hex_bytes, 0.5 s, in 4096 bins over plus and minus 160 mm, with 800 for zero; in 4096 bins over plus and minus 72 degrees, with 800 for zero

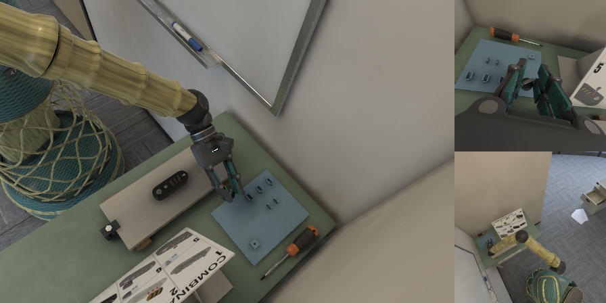R 77 711 284, 47 57 -67, -83 2 -56, 24. Base. Camera 1595, 8 87 49, 100 -10 0

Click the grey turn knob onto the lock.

67CD7045C624808944FF4800800800
